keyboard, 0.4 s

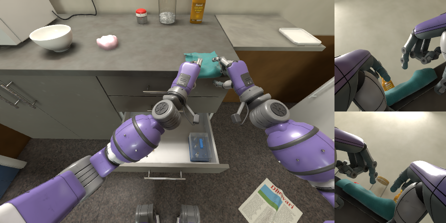R 180 288 391, -39 45 80, -20 -89 40, 45, tips 15 6 124, 15 88 125, 6 43 75, -10 40 66. L 110 292 390, 39 46 80, -20 89 -41, 42, tips 15 -7 124, 15 -85 125, 6 -43 75, -10 -40 66. Base. Head 0 54. Camera 1191, 0 81 58, 100 0 0

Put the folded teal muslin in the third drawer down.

R> d1 r9 s2 x12 thumb 0 5 0 index 0 -6 0 ring 1 1 0 L> a1 r9 x10 thumb 0 -5 0 index 0 6 0 middle 0 -1 0 ring -1 0 0
